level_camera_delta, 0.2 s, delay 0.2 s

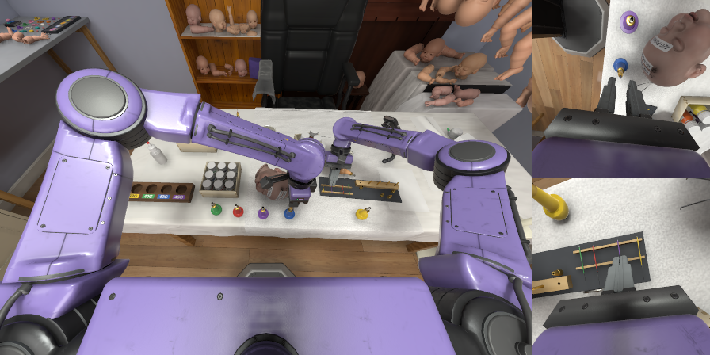R 269 626 369, -5 86 -50, -99 1 11, 0. L 86 512 237, 0 100 0, 0 0 100, 22. Base. Head 0 58. Camera 651, 0 85 53, 100 0 0

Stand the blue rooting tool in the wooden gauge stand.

R500479498508499499499 L501524500500500500500 B500500500 E500499
